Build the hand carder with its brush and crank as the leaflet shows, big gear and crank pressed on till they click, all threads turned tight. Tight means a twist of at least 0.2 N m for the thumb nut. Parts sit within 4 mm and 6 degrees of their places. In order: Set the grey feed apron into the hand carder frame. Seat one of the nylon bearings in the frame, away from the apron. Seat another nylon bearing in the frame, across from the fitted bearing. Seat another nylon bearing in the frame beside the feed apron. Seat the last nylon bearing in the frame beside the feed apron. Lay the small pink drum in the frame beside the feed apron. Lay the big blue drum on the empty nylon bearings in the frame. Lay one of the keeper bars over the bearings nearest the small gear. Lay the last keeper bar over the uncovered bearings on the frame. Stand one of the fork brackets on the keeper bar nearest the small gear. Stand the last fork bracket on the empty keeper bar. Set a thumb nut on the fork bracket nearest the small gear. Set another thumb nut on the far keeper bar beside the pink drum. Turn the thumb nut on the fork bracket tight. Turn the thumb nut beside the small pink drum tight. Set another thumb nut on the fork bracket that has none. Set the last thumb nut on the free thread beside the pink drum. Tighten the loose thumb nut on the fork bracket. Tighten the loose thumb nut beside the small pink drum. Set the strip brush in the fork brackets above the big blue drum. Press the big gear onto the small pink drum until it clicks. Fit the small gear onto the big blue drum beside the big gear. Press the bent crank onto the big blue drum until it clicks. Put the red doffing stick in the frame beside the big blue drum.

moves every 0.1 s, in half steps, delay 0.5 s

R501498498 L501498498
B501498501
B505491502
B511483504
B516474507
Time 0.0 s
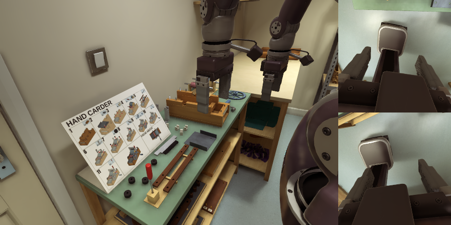C529 R585578413500600500568500573094e598459384 L523561366500600499568501573094e537457317

B521466509
B526459510
B529453512
B532449513
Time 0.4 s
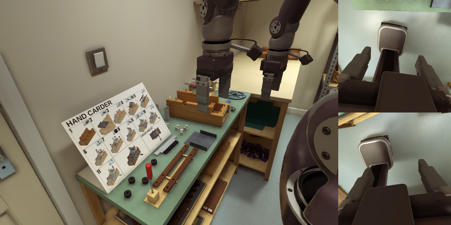C529 R585577414500600500568500573094e598459385 L523560368500600499568500573094e537457319

B534445514
B536443515
B536442515
B536443515
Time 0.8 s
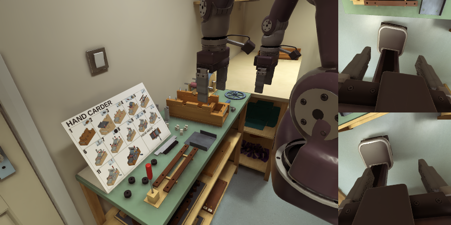C529 R586578433500600500566500575094e599459402 L525561385500600499566500575094e540457333

B535444515
R500498496 B533447514
B531451512
B527457511
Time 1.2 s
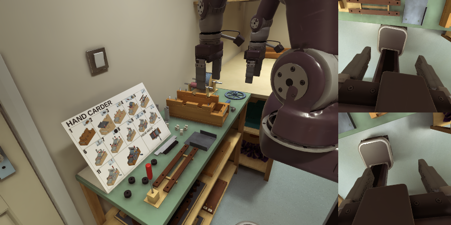C529 R585578461500600499563501578094e601459429 L527561410500600499563500578094e544457358

B523463509
B518471508
B513479506
B507487503
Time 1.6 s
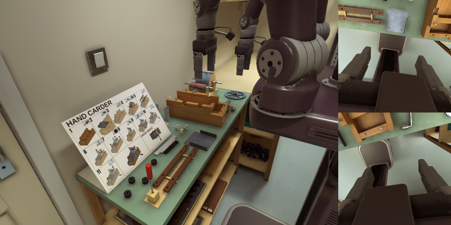C529 R584578488500600499559501580094e600459457 L528561435500600499559501581094e547457384

hold
hold
hold
hold
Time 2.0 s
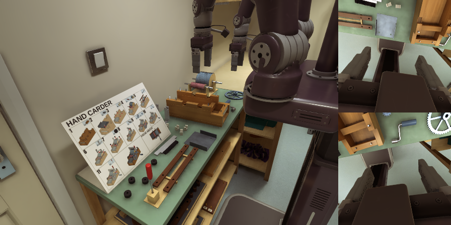C529 R582578505500600499557501582094e600459476 L528561451500600499557501582094e549457402

L499500502
hold
hold
hold
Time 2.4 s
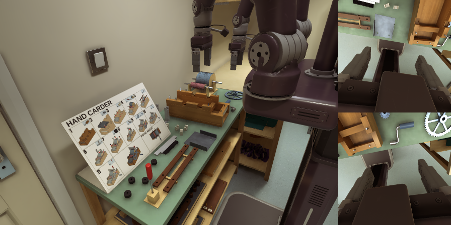C529 R582578507500600499557501582094e600459480 L528561452500600499557500582094e549457405

R489510479 L492518493500486496500
R473526459 L484544492499472491500
R457540444 L474568490497458486500
R445550431500500500460 L467584487497446481460
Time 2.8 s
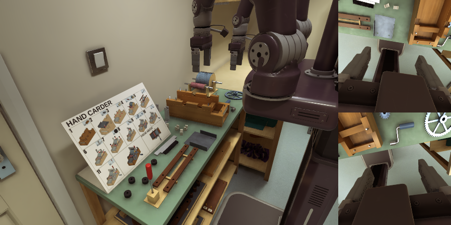C529 R582578507500600499557501582094e600459480 L528561452500600499557501582094e549457405

R441558421499500502460 L463594485497440480460
R441558416499500502464 L461598485497436480460
R441558414 L461600485497434480500
R442558413 L462600487499434480500
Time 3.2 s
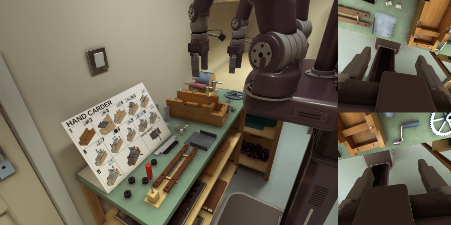C529 R579582502500600500557500582094e597460480 L526567451505600499545499589094e546459408

R441558414 L461600489505434483500
R441558416501498503500 L459600490511434483475
R438554417 L456600491515434484500
R438552417 L458598492515434484500
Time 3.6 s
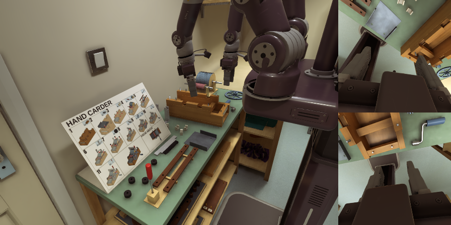C529 R567595486501600500557500582050e581468479 L518588449521598501500499600094e531471418

R438554417 L460590493512438485500
R437556419 L464578494511446487500
R438554422 L472560495509458493500
R444550430 L479542498506470496500
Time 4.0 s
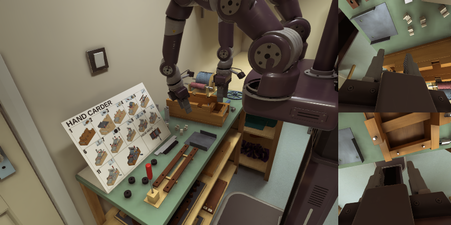C529 R555609468501600501557499582050e562480468 L509609447531593518453499588042e514489420

R461544452 L489520500505484498500
R478538474
R489520489 L504498501
hold
